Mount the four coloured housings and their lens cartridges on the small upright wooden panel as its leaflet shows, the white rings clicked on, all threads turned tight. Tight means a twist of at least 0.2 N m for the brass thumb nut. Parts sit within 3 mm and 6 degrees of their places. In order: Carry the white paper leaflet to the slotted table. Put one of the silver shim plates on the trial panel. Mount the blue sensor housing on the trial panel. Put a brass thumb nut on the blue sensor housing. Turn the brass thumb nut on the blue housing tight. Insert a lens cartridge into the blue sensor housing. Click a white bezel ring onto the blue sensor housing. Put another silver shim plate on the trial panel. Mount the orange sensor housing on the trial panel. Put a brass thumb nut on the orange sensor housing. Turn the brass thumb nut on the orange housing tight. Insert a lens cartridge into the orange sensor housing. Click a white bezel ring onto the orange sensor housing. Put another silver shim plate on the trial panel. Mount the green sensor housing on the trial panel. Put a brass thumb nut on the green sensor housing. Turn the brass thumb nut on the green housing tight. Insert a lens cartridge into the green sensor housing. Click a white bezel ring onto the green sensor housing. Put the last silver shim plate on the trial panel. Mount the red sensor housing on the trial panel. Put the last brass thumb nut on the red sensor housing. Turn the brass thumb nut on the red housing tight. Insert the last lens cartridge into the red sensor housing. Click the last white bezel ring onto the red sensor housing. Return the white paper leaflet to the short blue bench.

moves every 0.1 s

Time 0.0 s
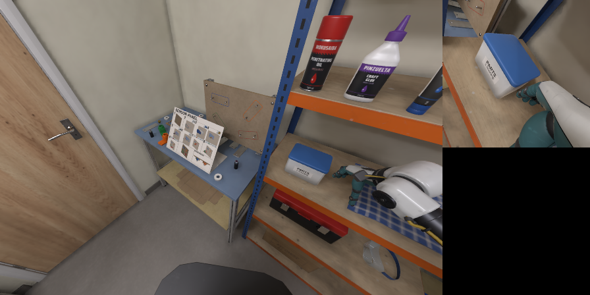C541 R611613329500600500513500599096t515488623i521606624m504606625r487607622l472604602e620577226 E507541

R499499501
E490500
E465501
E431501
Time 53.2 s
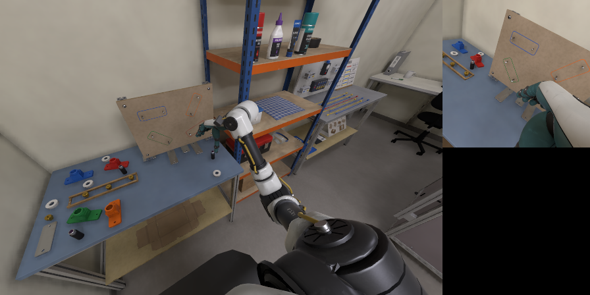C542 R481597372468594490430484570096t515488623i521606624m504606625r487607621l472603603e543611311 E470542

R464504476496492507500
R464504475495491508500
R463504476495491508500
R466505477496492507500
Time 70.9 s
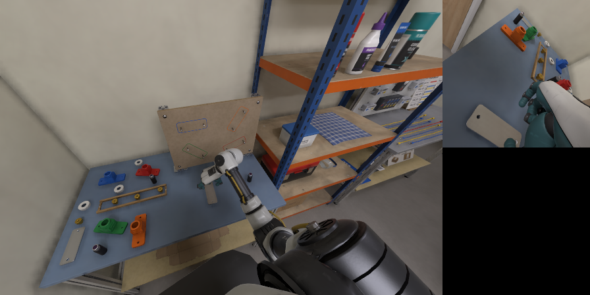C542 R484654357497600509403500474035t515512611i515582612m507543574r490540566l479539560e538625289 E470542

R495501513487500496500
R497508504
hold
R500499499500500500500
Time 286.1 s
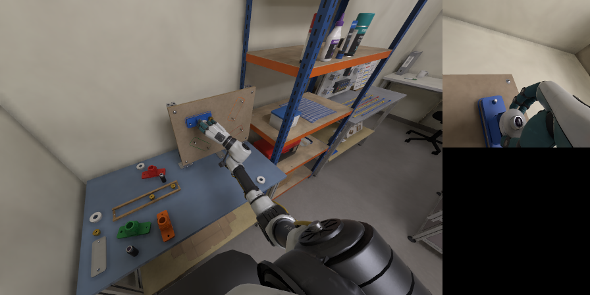C542 R477593402448500586440429463039t517517624i525570624m506571624r490543556l478542551e540620299 E470542

R495498508t502538487m499485495
R496498506
R497498505
R499498503
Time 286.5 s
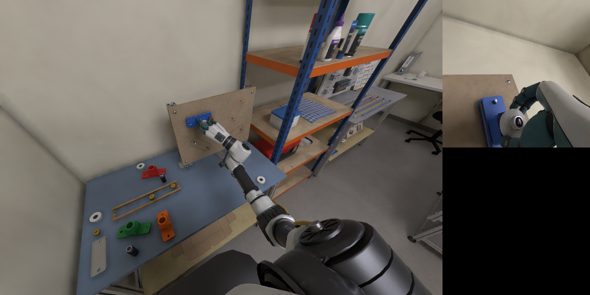C542 R477594402448500586439429463038t517517624i524570624m505571623r490543556l478542551e540620299 E470542

R499498502
R500498500
hold
hold
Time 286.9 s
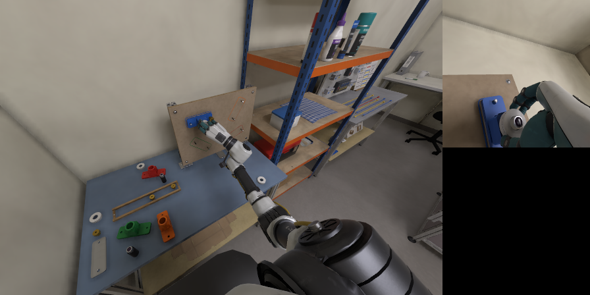C542 R478594401448500586439430463038t517517624i524571625m505571624r490543556l478542551e542620297 E470542

hold
R499498499500500500500
hold
hold
hold
R499498499500500500500
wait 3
Rt502536489i498485496
Rt501518497i499493499m500492498
Rt500499500i500501500m500500501
Rt500498500i500502500m500502500
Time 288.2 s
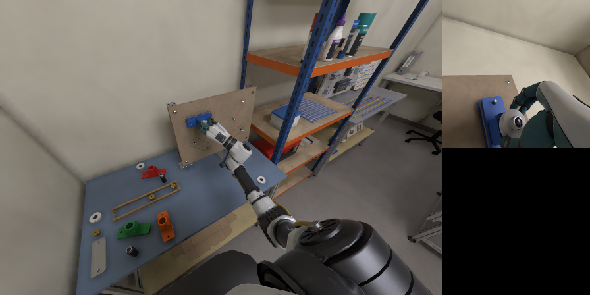C542 R477593401448499585440430462041t517516624i524571625m505572624r490543556l478542551e542620297 E470542

Rt500497499i500505500m500505500
Rt500491499i500512500m500513500r500499502l500499502
Rt499490500i499512501m501513501r500499504l500499503
Rt499495501m501508501r500497505l501498506
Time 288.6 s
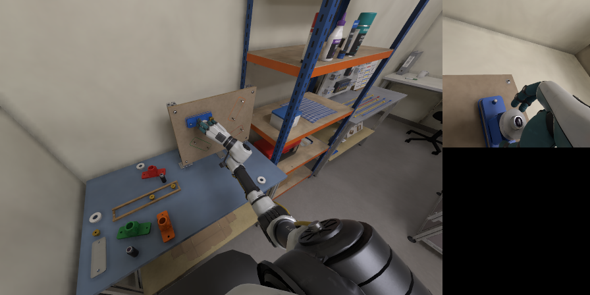C542 R478594401448499585440429463061t516507624i524582625m505584625r490542558l478541553e542620297 E470542

Rr500499506
R501498496t499502500l500500503
R503498494500501500500r500501503l500500502
R507498489t500501500r500500502l500500502
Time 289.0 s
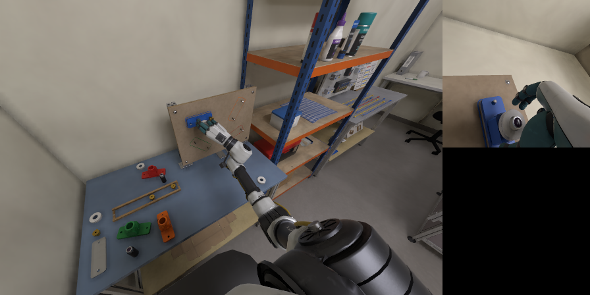C542 R478593400448500586440429463063t515507624i524585626m506586625r490541564l478540558e543621296 E470542

R511498482
R514498475r500499501
R515498472
R511498477
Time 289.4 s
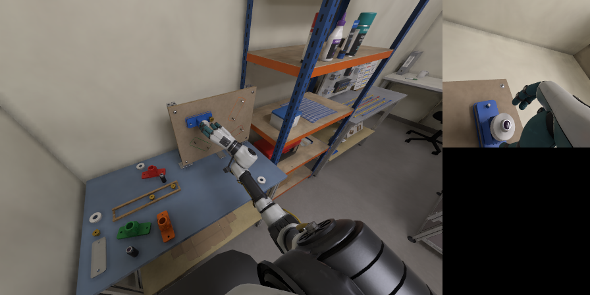C542 R483593392449500586439429463063t515508625i524585626m506586625r490540565l478540559e551623289 E470542

hold
R500498497500500500500
hold
hold
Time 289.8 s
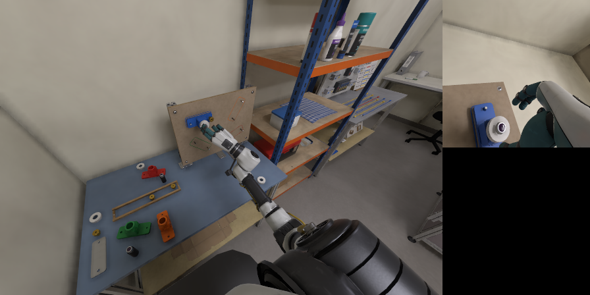C542 R485593390449500586439429464063t515508625i524585626m506586625r490540566l478540559e553623287 E470542

hold
hold
Ri500502500m500498500
Rt500495501i498507501m499487496
Rt500488500i495514500m499470480
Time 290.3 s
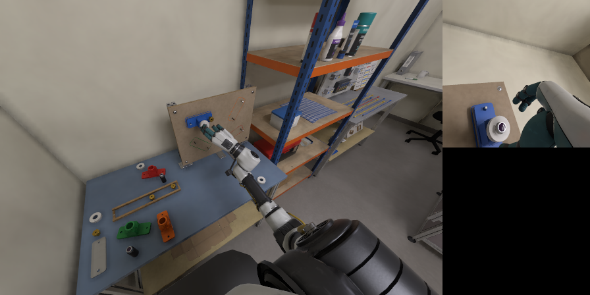C542 R485593390449500586439429464064t515506625i523588626m506581624r490540566l478540559e553623287 E470542

Rt500483499i494515499m500465462
Rt500486498i494512497m501474461
Rt500492498
hold
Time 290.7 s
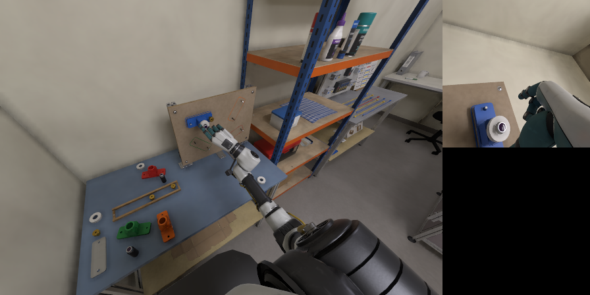C542 R485593390449500586439429464071t515489623i516605624m506544580r490540566l478540559e553623287 E470542

Rm500499494
Rm500500495
R500499498t500506501i500494501m500500496
R504499493500502501500t500516501i500482498
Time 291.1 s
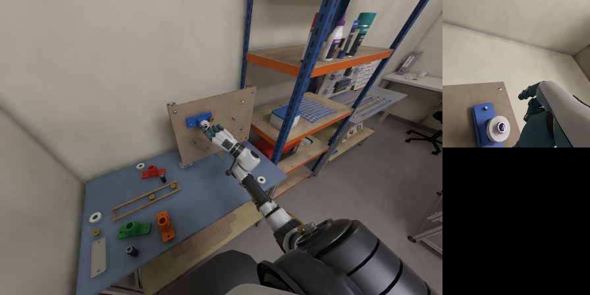C542 R485593390449500586439429464069t515489623i515604624m506544575r490540566l478540559e553623287 E470542

R510499487500504502500t500516498i500483497
R515500486499508504500t500513493i500485487
R517502489497512505500t500508491i500494493
R517507494495514505500t500503495i500496493
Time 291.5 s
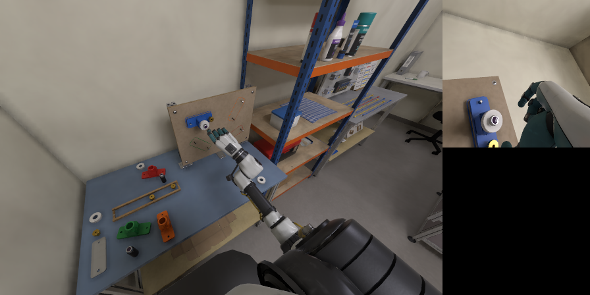C542 R491594385459500591440425473038t515509617i515582615m506544575r490540566l478540559e557625280 E470542

R517512496494515502500t500504493i500499497
R517517499493513497500t500504499i500497499m500500499
R516521500491511492500t500501498i500500499
R514524501491508487500t500500498
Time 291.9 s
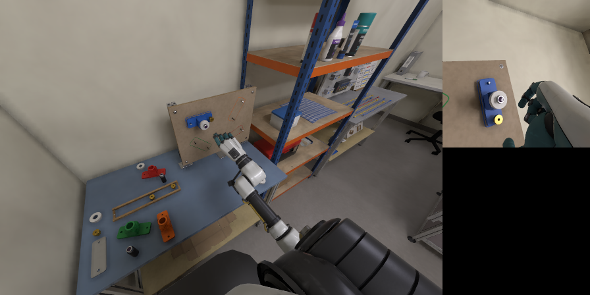C542 R498601386474509596434425489034t516512614i516580613m506544574r490540566l478540559e561625272 E470542

R511528500491505484500t500500497
R509529501492502482500m500500501
R507529502492500481500
R504529503493498481500
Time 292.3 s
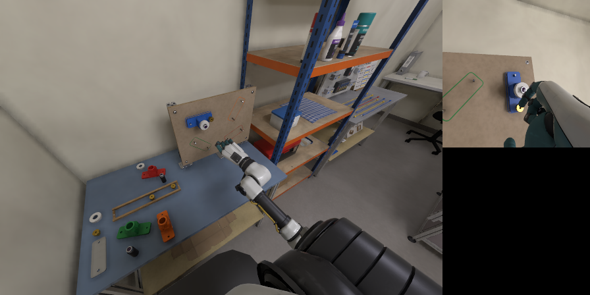C542 R503614386482527595417444500035t515513611i516581612m506544575r490540566l478540559e569622271 E470542

R504530503493497482500
R503531503492496482500
R503532502491496482500
R502534503490495483500
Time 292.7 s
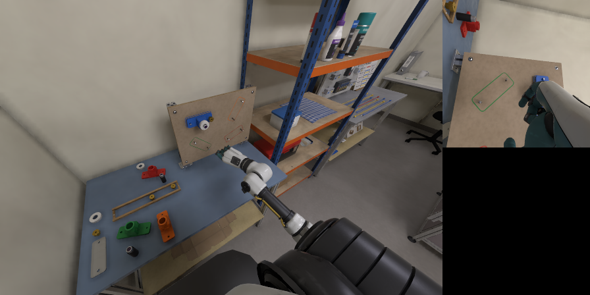C542 R505628387485540590406466500035t515513611i516581612m506544575r490540566l478540559e573619274 E470542

R501536504489494485500
R500537504488493486500
R500537504488493486500
R500536504487492487500
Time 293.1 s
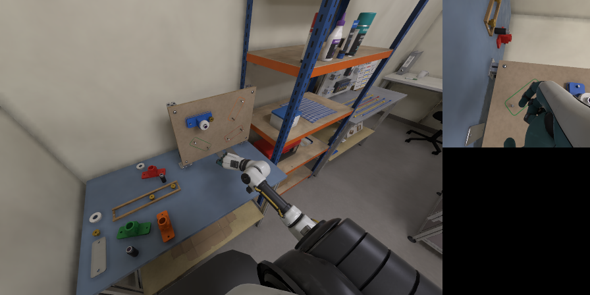C542 R505643388487556582401484495035t516513611i516581612m506544575r490540566l478540559e571619279 E470542

R499535504486492488500
R498533504485491490500
R498530503485491491500
R498526503485490492500
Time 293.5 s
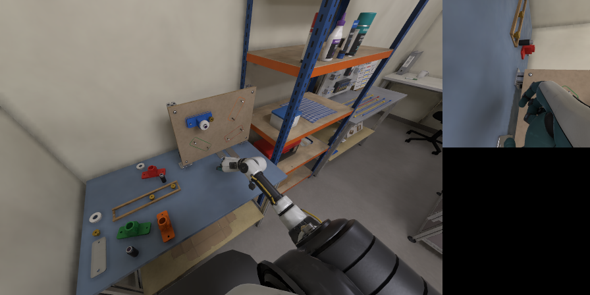C542 R505657389487573568401496485035t516513611i516581612m506544575r490540566l478540559e565619287 E470542

R498522502485490492500
R497515501485489493500
R497509499485489494500
R497503499490492496500
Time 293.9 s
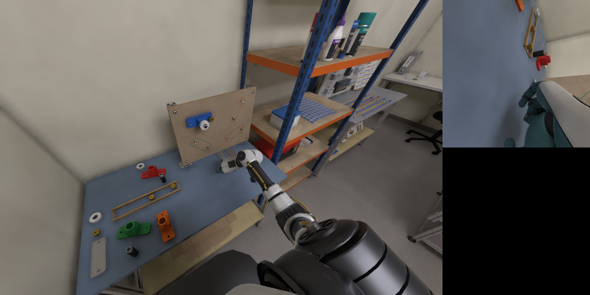C542 R504664389485585550404500471035t516513611i516581612m506544575r490540566l478540559e556617297 E470542

R499500498495496498500
R499498498
hold
hold
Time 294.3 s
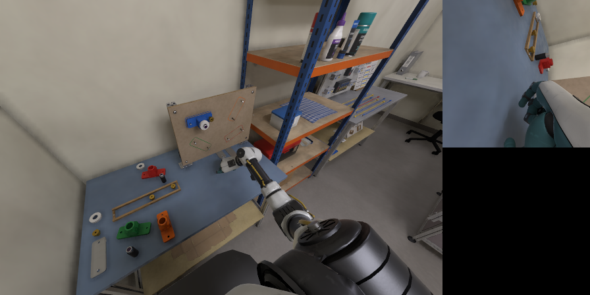C542 R504664389485587547405500469035t516513611i516581612m506544575r490540566l478540559e554616300 E470542

B500499501
B500495503
B499488506
B498481509
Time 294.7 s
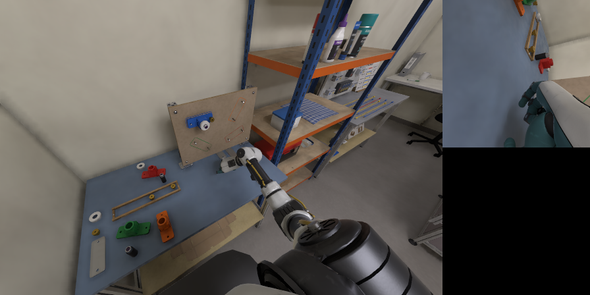C542 R505664389485587548405500469035t516513611i516581612m506544575r490540566l478540559e555616300 E470542

B498475512
B498468515
B497463518
B497459521
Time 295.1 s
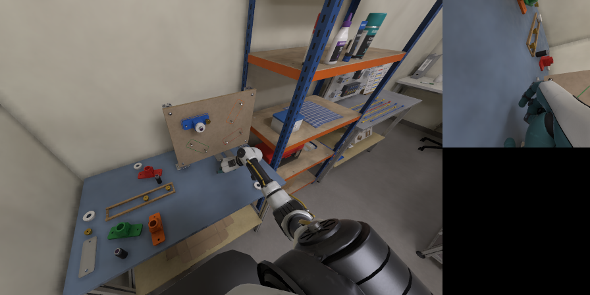C542 R505664389485587547405500469035t516513611i516581612m506544575r490540566l478540559e553616299 E470542

B497456523
B497453523
B496452524
B496451525
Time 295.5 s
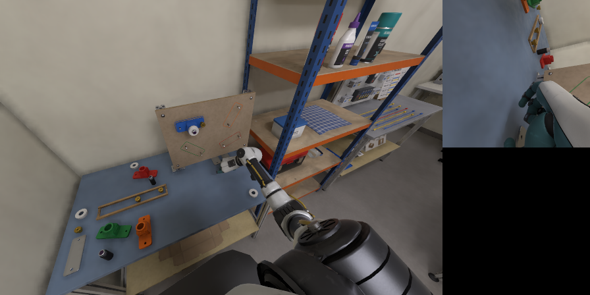C542 R504664389485587548405500469035t516513611i516581612m506544575r490540566l478540559e553616298 E470542

B497452524
B497454523
B497458521
B497462519
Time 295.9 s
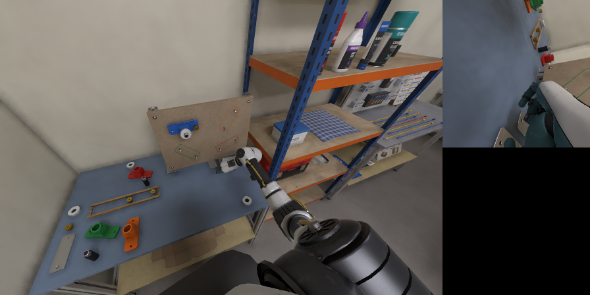C542 R503664389484587547405500469035t516513611i516581612m506544575r490540566l478540559e552616298 E470542

B497467516
B498472514
B498479511
B499485508
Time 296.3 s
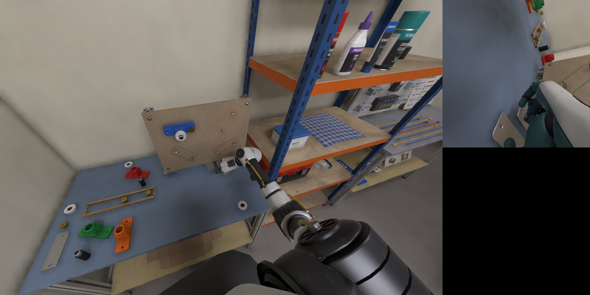C542 R503664388484587547405500469035t516513611i516581612m506544575r490540566l478540559e553616299 E470542

B499492504
R499498499
hold
hold
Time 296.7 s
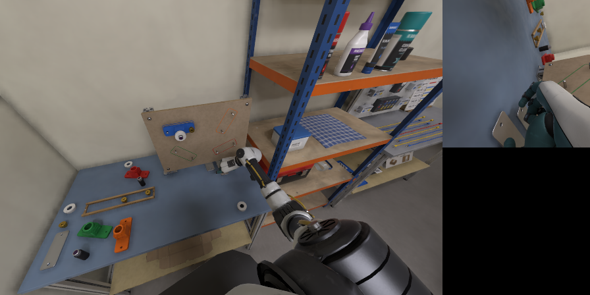C542 R504664389485587548405500469035t516513611i516581612m506544575r490540566l478540559e554616300 E470542

hold
hold
hold
hold
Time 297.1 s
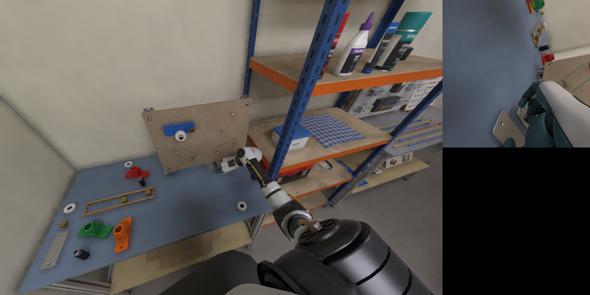C542 R504664389485587547405500469035t516513611i516581612m506544575r490540566l478540559e554616300 E470542

hold
hold
R499497497
R499497495
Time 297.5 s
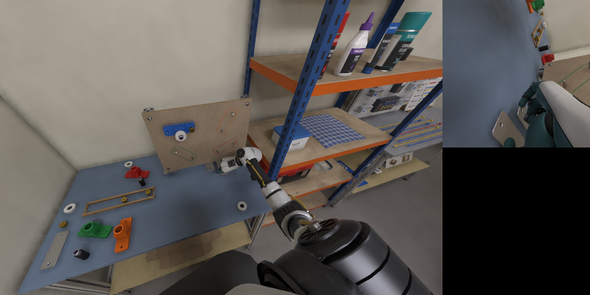C542 R504664389485587548405500469035t516513611i516581612m506544575r490540566l478540559e554616300 E470542

hold
hold
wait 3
R498505504500501500500
R496512510
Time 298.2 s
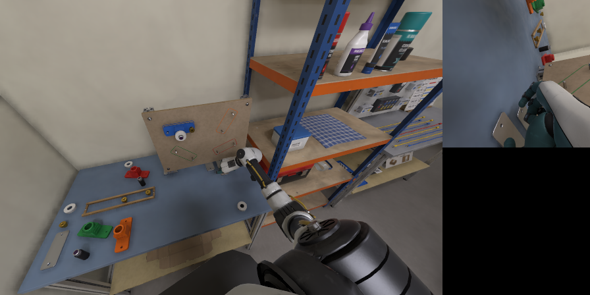C542 R504665389485587548405500470035t516513611i516581612m506544575r490540566l478540559e554616300 E470542

R495517514
R495517513
R497511508
R499503503501501499500
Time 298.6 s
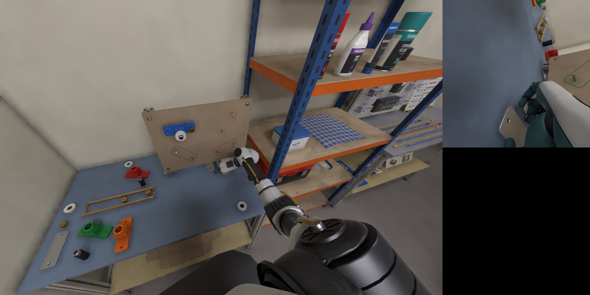C542 R502671394485587547405500470035t516513611i516581612m506544575r490540566l478540559e547615304 E470542

R500498499
hold
hold
hold
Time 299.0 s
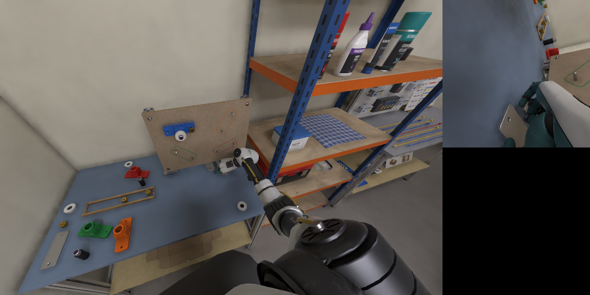C542 R502671394486587548404501471035t516513611i516581612m506544575r490540566l478540559e547615304 E470542

hold
R499499499
hold
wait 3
R499500499500499501500
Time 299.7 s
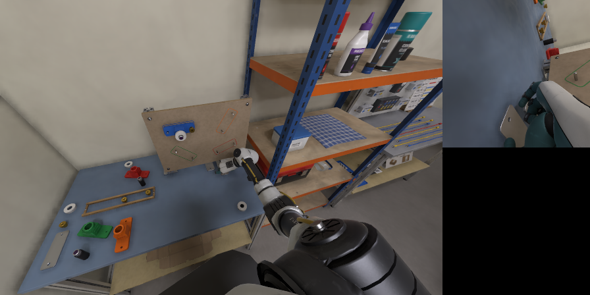C542 R502672394486587548404501471035t516513611i516581612m506544575r490540566l478540559e547615304 E470542

R499502499
R500503499
R500504498
R500504498
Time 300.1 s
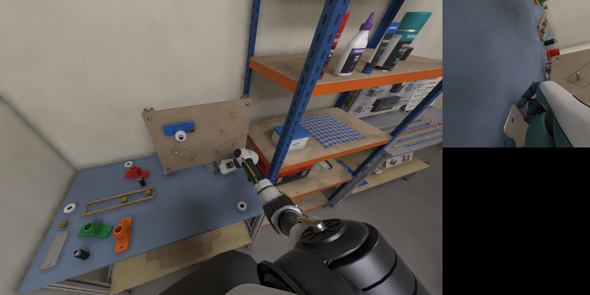C542 R502673394485586548405500470035t516513611i516581612m506544575r490540566l478540559e546615304 E470542

R499503499
R500503499
R500503499
R500498499
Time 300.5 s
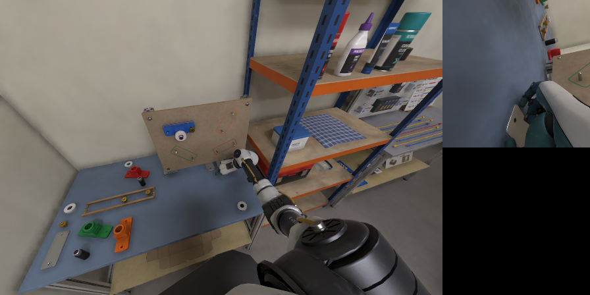C542 R502674394485586548405500470034t515513610i515581611m506544575r490540566l478540559e546615305 E470542

hold
hold
hold
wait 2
Rt501504496i501495496
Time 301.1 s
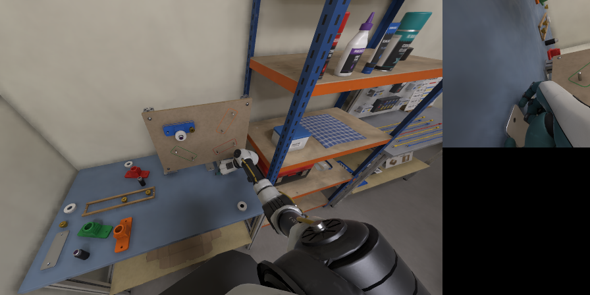C542 R502674394485586548405500470034t515513611i516581611m506544575r490540566l478540559e546615304 E470542

hold
Rt501504496
Rt500504499i500496500
Rt500505500i500495500
Rt500502500i500499500m500500499
Rt500506498i501495497m500500498r500501499l501500499
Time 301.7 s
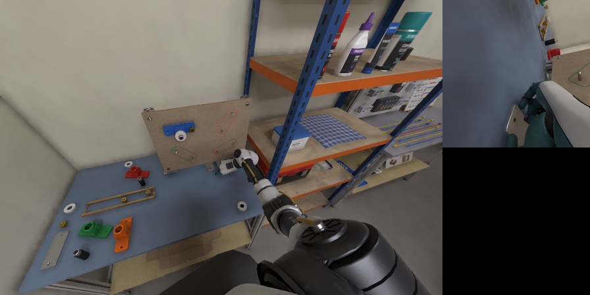C542 R502674394485586548405500470027t516517607i516576608m506544574r490540566l478540559e546615304 E470542

Rt501510497i502490496m500500497r500500497l501500497
Rt501512497i502488496m500500497
Rm500500497r500500497
Rm500500497r500500497l500500498
Rm500500497l500500498
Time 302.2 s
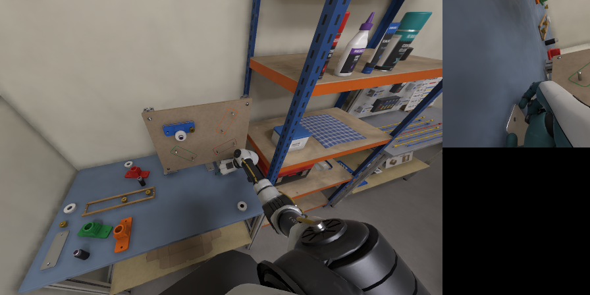C542 R502674394485586548405500470027t516518607i516576608m506544569r491540561l479540555e546615304 E470542

Rm500500497r500500497l500501498
hold
Rm500500497r499501497l500501498
hold
Rm500500497l500501498
hold
Rm500501498r500501499
hold
